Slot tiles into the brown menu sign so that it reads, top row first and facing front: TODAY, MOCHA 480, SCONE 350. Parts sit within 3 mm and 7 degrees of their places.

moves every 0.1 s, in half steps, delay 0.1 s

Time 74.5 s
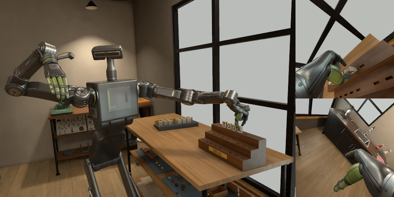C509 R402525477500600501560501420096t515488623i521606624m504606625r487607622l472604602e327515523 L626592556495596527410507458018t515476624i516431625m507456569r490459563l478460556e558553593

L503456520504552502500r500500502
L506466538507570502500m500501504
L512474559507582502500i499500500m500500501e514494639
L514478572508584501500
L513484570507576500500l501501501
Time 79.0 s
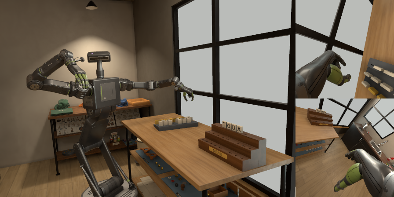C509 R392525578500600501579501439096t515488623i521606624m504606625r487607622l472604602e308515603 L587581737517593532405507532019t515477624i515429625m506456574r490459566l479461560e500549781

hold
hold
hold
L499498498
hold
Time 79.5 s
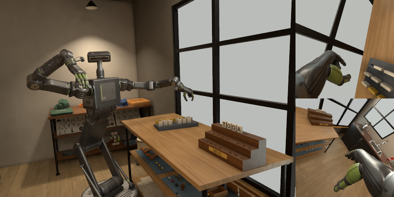C509 R392525579500600500579500439096t515488623i521606624m504606625r487607622l472604602e308515603 L587581737517593532405507532019t515477624i515429625m506456574r490459566l479461560e500549781

L498498501500504500500
L498498507502520499500
L495498514503538498500
L493502528503550498500
L493510538504556499500
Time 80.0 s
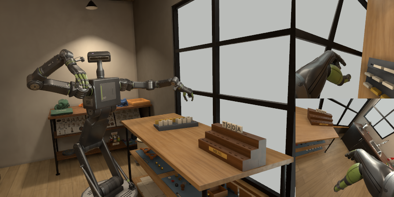C509 R392525578500600500579501439096t515488623i521606624m504606625r487607622l472604602e308515603 L587581738523593530411507546019t515477624i515429625m506456574r490459566l479461560e497547784

L495524546503558498500
L494540549502558496500
L496556551502552496500
L498568547502546496500
L498578541501542494500
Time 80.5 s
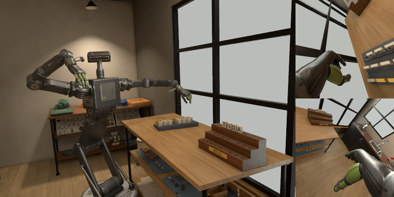C509 R392525579500600500579500439096t515488623i521606624m504606625r487607622l472604602e308515603 L586591750538591518447506584019t515477624i515429625m506456574r490459566l479461560e489542795

L496600535501540494500
L497616530502538496500
L499590518500526497500
L499550508500512497500
L498518504
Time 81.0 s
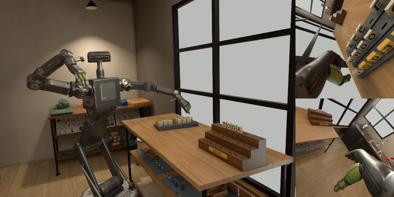C509 R392525579500600500579500439096t515488623i521606624m504606625r487607622l472604602e308515603 L586617758545589504478507597019t515477624i515429625m506456574r490459566l479461560e492552790

hold
hold
hold
hold
hold
L499498498500502500500
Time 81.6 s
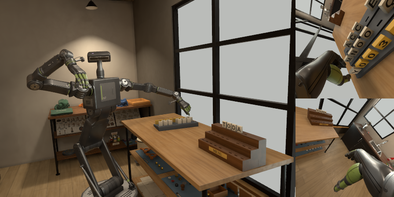C509 R392525579500600500579500439096t515488623i521606624m504606625r487607622l472604602e308515603 L586620759546589504480506598019t515477624i515429625m506456574r490459566l479461560e492553790

L499496498
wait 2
L499498498
hold
L499504498t500495500i500504500
L498516501500498500500
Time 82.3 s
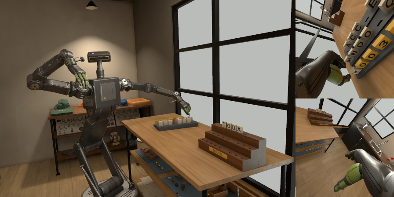C509 R392525579500600500579500439096t515488623i521606624m504606625r487607622l472604602e308515603 L586620759546589503480506598019t515477624i515429625m506456574r490459566l479461560e492554789

L497526502i500504500
L498526501t500496500i500504500
L500522500t500496500i500504500
L498514501t500496500i500504500
L498506501t499496500i500505500
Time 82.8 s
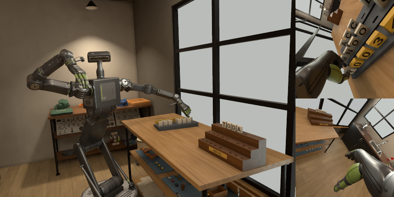C509 R392525579500600500579500439096t515488623i521606624m504606625r487607622l472604602e308515603 L586626759546589504480506598008t515469624i515435625m506456574r490459566l479461560e493557787

L499502498t500496500
Lt500496500i501505500
Lt500496500i501505500
Lt500498500i500503500
Lt500495498i500504498
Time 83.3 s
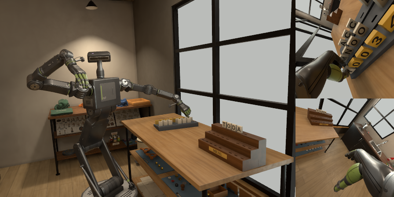C509 R392525579500600500579500439096t515488623i521606624m504606625r487607622l472604602e308515603 L586627759546589504480506598002t515465625i516441626m506456574r490459566l479461560e493558787

Lt501490496i501509496m500500497r500500497l500500498
Lt501486495i502513495l501500497
Lm500500497r500500497
L497490500m500500497r500500497l501499497
L497476500t502487496m500500497
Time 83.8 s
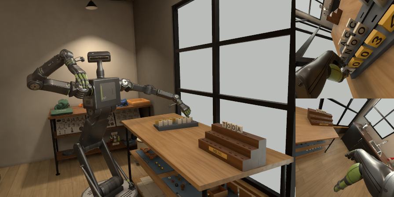C509 R392525579500600500579500439096t515488623i521606624m504606625r487607622l472604602e308515603 L586627759546589504480506598000t515464624i516442625m506456571r490460563l479461557e493558787

L499456498500494497500m500500497r500500497l500500498
L499434496502478499500m500500497r500499497l500500498
L496426491500468500500
L494426485498466501500m500500497r500499497l500499498
L494430482498466501500
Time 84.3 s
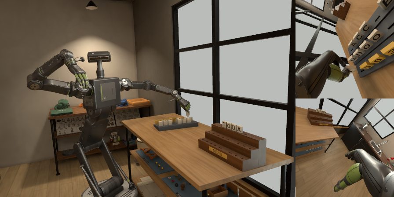C509 R392525579500600500579500439096t515488623i521606624m504606625r487607622l472604602e308515603 L586612758545588512463506593000t515464624i516442625m506456567r490459559l479460553e490548793

L496432478500466500500m500500497r500499498l500499498
L496440475500464500500
L497446472500462500500
L497450472500462500500
L496448465500456500500
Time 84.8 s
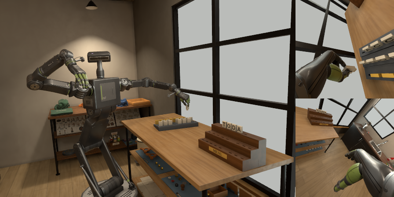C509 R392525579500600500579500439096t515488623i521606624m504606625r487607622l472604602e308515603 L584596752538589526435506576000t515464624i516442625m506456563r490458556l478459551e487541796

L494444459500448500500
L496448461499448498500e535522464
L496460465499454498500
L497474472502468499500
L496488485503484500500
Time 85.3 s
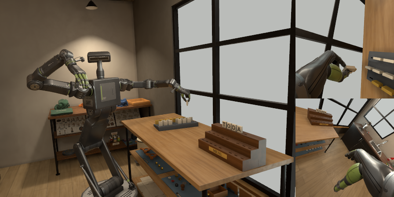C509 R392525578500600500579501439096t515488623i521606624m504606625r487607622l472604602e308515603 L583583743524589539409507541000t515464624i516442625m506456563r490458556l478459551e494546789

L498496494500494500500
hold
hold
hold
hold
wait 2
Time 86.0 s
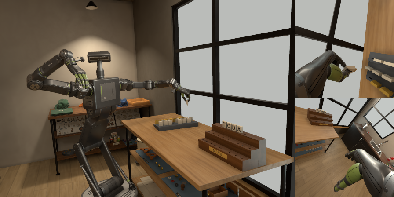C509 R392525579500600500579501439096t515488623i521606624m504606625r487607622l472604602e308515603 L583583741522589540407507536000t515464624i516442625m506456563r490458556l478459551e496547786

L497498502
hold
hold
hold
B501499500
B507496498
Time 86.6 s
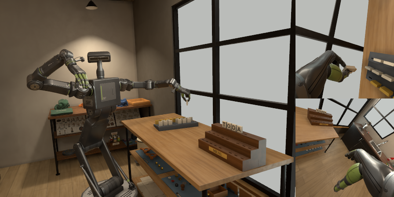C509 R392525579500600500579500439096t515488623i521606624m504606625r487607622l472604602e308515603 L582583742522589540407507536000t515464624i516442625m506456563r490458556l478459551e496547786

B517491495
B528486491
B538481488
B545477486
B551473485
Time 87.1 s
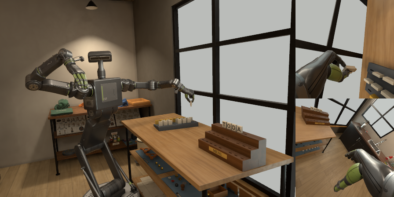C509 R395525565500600500577500436096t515488623i521606624m504606625r487607622l472604602e311515593 L590583722524589539408507539000t515464624i516442625m506456563r490458556l478459551e504547771

B554471484
B555471483
B554472483
B551473484
B546476486
